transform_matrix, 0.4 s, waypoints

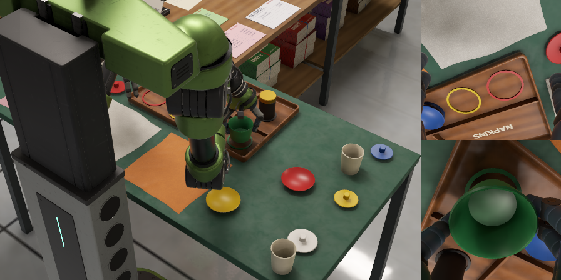R 514 -41 841, 0 0 -100, -60 80 0, 65, tips 0 -41 145, 12 42 147, -12 42 147. L 402 336 923, 0 0 -100, 51 86 0, 126, tips 0 75 145, 12 -74 147, -12 -74 147. Base. Camera -735 -890 2168, 58 45 -67, 61 -79 -1
right matrix: -0.800 -0.600 -0.003 0.514 -0.600 0.800 -0.002 -0.041 0.003 0.001 -1.000 0.841; gripper: 0.065; thumb: 0.000 -0.041 0.145; index: 0.012 0.042 0.147; middle: -0.012 0.042 0.147
left matrix: -0.860 0.511 0.002 0.402 0.511 0.860 -0.004 0.336 -0.004 -0.003 -1.000 0.923; gripper: 0.126; thumb: 0.000 0.075 0.145; index: 0.012 -0.074 0.147; middle: -0.012 -0.074 0.147
base: 0.000 0.000 0.000

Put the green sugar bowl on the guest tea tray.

right matrix: -0.800 -0.600 -0.001 0.514 -0.600 0.800 0.000 -0.041 0.001 0.000 -1.000 0.835; gripper: 0.051; thumb: 0.000 -0.028 0.143; index: 0.012 0.030 0.146; middle: -0.012 0.030 0.146
left matrix: -0.867 0.498 0.000 0.402 0.498 0.867 -0.003 0.336 -0.001 -0.002 -1.000 0.924
base: 0.001 0.000 0.000
